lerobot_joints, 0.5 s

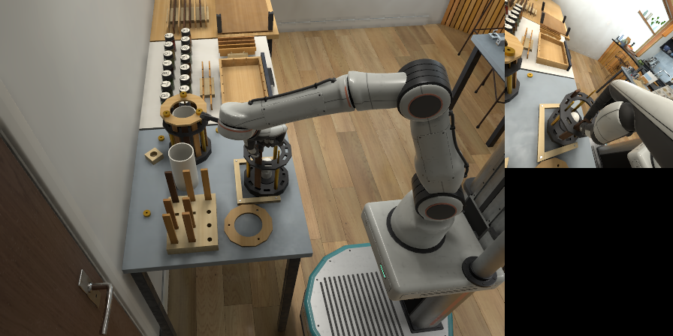R joints 15 18 98 -67 101 92, 502 -264 1045, -2 -2 -100, -63 -78 3, 0, tips 23 55 176, 23 80 178, 9 64 89, -15 61 79, -31 59 72. Torso joints 528. Base. Camera 618 544 1950, -8 -63 -77, -99 12 0
{"j1.pos": 15.3, "j2.pos": 17.8, "j3.pos": 97.6, "j4.pos": -66.6, "j5.pos": 101.0, "j6.pos": 92.2, "grip.pos": 0, "thumb_x.pos": 23.1, "thumb_y.pos": 54.7, "thumb_z.pos": 176.1, "index_x.pos": 22.8, "index_y.pos": 79.8, "index_z.pos": 178.2, "middle_x.pos": 9.1, "middle_y.pos": 63.8, "middle_z.pos": 89.4, "ring_x.pos": -14.7, "ring_y.pos": 60.9, "ring_z.pos": 79.5, "little_x.pos": -31.1, "little_y.pos": 59.2, "little_z.pos": 72.3, "t1.pos": 527.6, "forward.pos": 0.0, "left.pos": 0.0, "turn_left.pos": 0.0}

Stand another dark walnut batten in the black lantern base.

{"j1.pos": 15.0, "j2.pos": 18.6, "j3.pos": 98.7, "j4.pos": -66.3, "j5.pos": 99.3, "j6.pos": 94.5, "grip.pos": 0, "thumb_x.pos": 23.1, "thumb_y.pos": 64.7, "thumb_z.pos": 173.1, "index_x.pos": 24.7, "index_y.pos": 67.9, "index_z.pos": 174.3, "middle_x.pos": 9.0, "middle_y.pos": 63.7, "middle_z.pos": 89.3, "ring_x.pos": -14.7, "ring_y.pos": 60.8, "ring_z.pos": 79.5, "little_x.pos": -30.2, "little_y.pos": 59.0, "little_z.pos": 72.7, "t1.pos": 527.6, "forward.pos": 0.0, "left.pos": 0.0, "turn_left.pos": 0.0}
